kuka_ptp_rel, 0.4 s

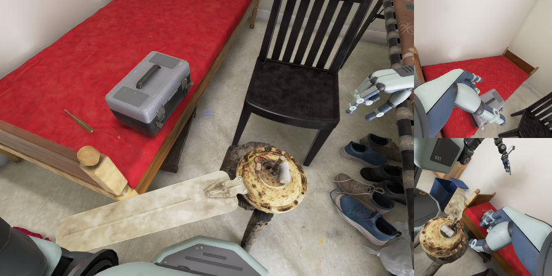R joints 136 46 25 77 -14 -85 -81, 475 -257 326, -20 27 -94, -5 96 28, 22, tips 12 15 105, 12 63 106, 6 37 62, -9 34 55. L joints 170 -13 -80 110 -77 -13 78, 418 377 562, 70 -58 -41, -54 -81 21, 60, tips 13 10 103, 13 -88 104, 5 -37 68, -9 -33 62. Torso joints 352. Camera 123 12 670, 55 10 -83, 18 -98 0

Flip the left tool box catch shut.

R: PTP_REL {A1 -0.09, A2 -0.02, A3 0.06, A4 -0.08, A5 0.01, A6 -0.03, A7 0.01}
R: GRIP(22.5)
L: PTP_REL {A1 -1.36, A2 0.19, A3 1.07, A4 0.69, A5 0.56, A6 2.10, A7 -2.05}
L: GRIP(55.9)
L: SET_thumb({thumb_x 0.1, thumb_y -3.7, thumb_z 0.9})
L: SET_index({index_x -0.5, index_y 5.3, index_z 1.1})
L: SET_middle({middle_x -0.6, middle_y 0.8, middle_z -3.0})
L: SET_ring({ring_x -0.1, ring_y -1.1, ring_z -3.1})
